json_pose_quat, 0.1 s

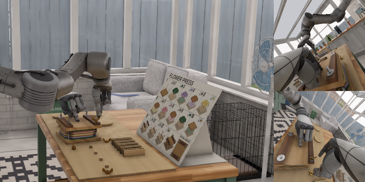R 706 -62 130, 0 0 -100, 42 91 0, 26, tips 14 21 134, 16 80 135, 7 47 80, -11 44 71. L 636 25 82, 24 -53 -81, -32 75 -58, 0, tips 23 -48 87, 18 -55 135, 6 -47 81, -10 -43 72. Base. Camera 274 -1629 526, 34 92 -19, 94 -34 3
{"right": {"position": [0.706, -0.062, 0.130], "rotation": [0.001, 0.215, 0.977, 0.000], "gripper": 0.026, "thumb": [0.014, 0.021, 0.134], "index": [0.016, 0.080, 0.135], "middle": [0.007, 0.047, 0.080], "ring": [-0.011, 0.044, 0.071]}, "left": {"position": [0.636, 0.025, 0.082], "rotation": [0.065, -0.191, 0.933, -0.298], "gripper": 0.000, "thumb": [0.023, -0.048, 0.087], "index": [0.018, -0.055, 0.135], "middle": [0.006, -0.047, 0.081], "ring": [-0.010, -0.043, 0.072]}, "base": [0.000, 0.000, 0.000]}

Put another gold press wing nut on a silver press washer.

{"right": {"position": [0.707, -0.061, 0.129], "rotation": [0.000, 0.214, 0.977, 0.000], "thumb": [0.014, 0.020, 0.134], "ring": [-0.011, 0.043, 0.070]}, "left": {"position": [0.637, 0.025, 0.073], "rotation": [0.062, -0.193, 0.934, -0.293], "thumb": [0.022, -0.048, 0.086], "index": [0.018, -0.054, 0.134], "ring": [-0.011, -0.044, 0.072]}}
